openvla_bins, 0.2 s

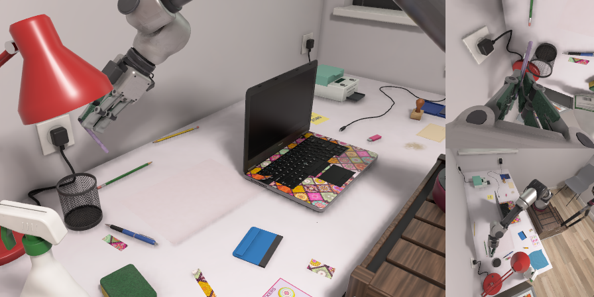R -273 -59 831, -65 74 18, 54 61 -57, 8. Camera 1315, 1 -88 -48

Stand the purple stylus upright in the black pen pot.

121 129 118 112 134 135 0
